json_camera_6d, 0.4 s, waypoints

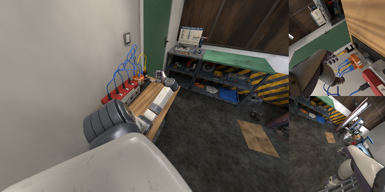R 522 220 267, 0 73 69, 90 -30 32, 96, tips 15 -12 123, 21 106 124, 4 106 125, -13 107 122, -28 104 102. L 75 -150 809, -84 -19 51, -53 53 -67, 60, tips 15 -9 124, 21 -84 125, 4 -84 125, -13 -85 122, -28 -87 109. Base. Head 64 43. Camera 661, 0 -73 -69
{"right": {"position": [0.522, 0.220, 0.267], "rotation": [-0.438, -0.617, 0.654, 0.899, -0.300, 0.319], "gripper": 0.096, "thumb": [0.015, -0.012, 0.123], "index": [0.021, 0.106, 0.124], "middle": [0.004, 0.106, 0.125], "ring": [-0.013, 0.107, 0.122], "little": [-0.028, 0.104, 0.102]}, "left": {"position": [0.075, -0.150, 0.809], "rotation": [0.147, 0.828, 0.542, -0.527, 0.529, -0.665], "gripper": 0.060, "thumb": [0.015, -0.009, 0.124], "index": [0.021, -0.084, 0.125], "middle": [0.004, -0.084, 0.125], "ring": [-0.013, -0.085, 0.122], "little": [-0.028, -0.087, 0.109]}, "base": [0.000, 0.000, 0.000], "head": [1.117, 0.756]}

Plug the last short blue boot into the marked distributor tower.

{"done": true}
